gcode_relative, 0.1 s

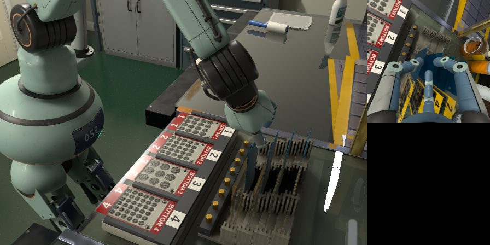R 544 -35 982, 19 58 -80, 98 -15 12, 25, tips 0 -21 146, 17 10 146, -17 10 146. Base. Camera 613 -677 1428, -29 77 -57, 93 36 1

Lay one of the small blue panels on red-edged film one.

G91 G1 X-0.4 Y-0.1 Z-6.0 A0.0 B0.0 C0.0 S23.4
M100 (thumb) 0.0 2.3 0.1
M100 (index) -1.5 -0.7 -0.2
M100 (middle) 1.6 -1.0 0.0
